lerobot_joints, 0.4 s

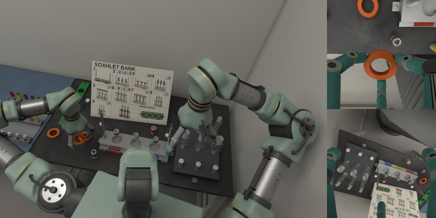R joints 116 18 -64 111 -107 141 141, 310 -51 431, 0 0 -100, 0 100 0, 142, tips 0 -82 147, 71 41 147, -71 41 147. L joints 106 82 -105 131 -123 108 -37, 329 390 161, 0 0 -100, 64 -77 0, 55, tips 0 34 146, 32 -18 146, -31 -18 146. Torso joints 344. Base. Camera -122 -49 1008, 66 14 -74, 31 -95 10
{"right_j1.pos": 116.4, "right_j2.pos": 18.3, "right_j3.pos": -63.7, "right_j4.pos": 111.1, "right_j5.pos": -106.9, "right_j6.pos": 141.4, "right_j7.pos": 140.7, "right_grip.pos": 100, "right_thumb_x.pos": 0.0, "right_thumb_y.pos": -81.8, "right_thumb_z.pos": 146.7, "right_index_x.pos": 70.7, "right_index_y.pos": 40.8, "right_index_z.pos": 146.7, "right_middle_x.pos": -70.7, "right_middle_y.pos": 40.8, "right_middle_z.pos": 146.7, "left_j1.pos": 105.8, "left_j2.pos": 82.1, "left_j3.pos": -104.9, "left_j4.pos": 130.9, "left_j5.pos": -123.1, "left_j6.pos": 108.3, "left_j7.pos": -36.8, "left_grip.pos": 39, "left_thumb_x.pos": 0.0, "left_thumb_y.pos": 34.5, "left_thumb_z.pos": 146.3, "left_index_x.pos": 31.5, "left_index_y.pos": -18.0, "left_index_z.pos": 146.1, "left_middle_x.pos": -30.9, "left_middle_y.pos": -17.6, "left_middle_z.pos": 146.1, "t1.pos": 343.8, "forward.pos": 0.0, "left.pos": 0.0, "turn_left.pos": 0.0}

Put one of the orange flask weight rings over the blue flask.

{"right_j1.pos": 116.7, "right_j2.pos": 18.2, "right_j3.pos": -63.7, "right_j4.pos": 110.8, "right_j5.pos": -106.8, "right_j6.pos": 141.5, "right_j7.pos": 140.5, "right_grip.pos": 100, "right_thumb_x.pos": 0.0, "right_thumb_y.pos": -81.8, "right_thumb_z.pos": 146.7, "right_index_x.pos": 70.7, "right_index_y.pos": 40.8, "right_index_z.pos": 146.8, "right_middle_x.pos": -70.7, "right_middle_y.pos": 40.8, "right_middle_z.pos": 146.8, "left_j1.pos": 105.8, "left_j2.pos": 62.2, "left_j3.pos": -103.5, "left_j4.pos": 128.0, "left_j5.pos": -116.7, "left_j6.pos": 104.0, "left_j7.pos": -18.4, "left_grip.pos": 28, "left_thumb_x.pos": 0.0, "left_thumb_y.pos": 25.1, "left_thumb_z.pos": 144.0, "left_index_x.pos": 19.6, "left_index_y.pos": -10.9, "left_index_z.pos": 142.9, "left_middle_x.pos": -19.3, "left_middle_y.pos": -11.6, "left_middle_z.pos": 142.7, "t1.pos": 341.3, "forward.pos": 0.0, "left.pos": 0.0, "turn_left.pos": 0.0}
